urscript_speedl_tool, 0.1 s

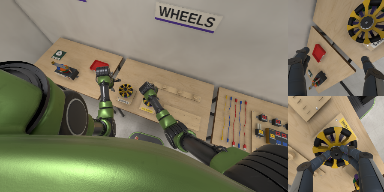R 59 901 381, -6 100 -4, -82 -7 -57, 21, tips 0 -20 145, 12 17 146, -12 19 146. L -264 817 489, -8 83 55, 12 56 -82, 126, tips 0 75 145, 12 -74 147, -12 -74 147. Base. Camera 1034, 0 92 40, 100 0 0

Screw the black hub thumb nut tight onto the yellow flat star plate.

speedl(in_tool([0.000, 0.002, 0.004, 0.00, -0.16, 2.07]), a=5) # right
rq_move(244) # right
set_thumb([0.000, 0.000, 0.000]) # right
set_index([0.000, 0.000, 0.000]) # right
set_middle([0.000, 0.000, 0.000]) # right
speedl(in_tool([0.000, 0.000, 0.000, 0.00, 0.00, 0.00]), a=5) # left
rq_move(0) # left
set_thumb([0.000, 0.000, 0.000]) # left
set_index([0.000, 0.000, 0.000]) # left
set_middle([0.000, 0.000, 0.000]) # left
set_base([0.000, 0.000, 0.00])
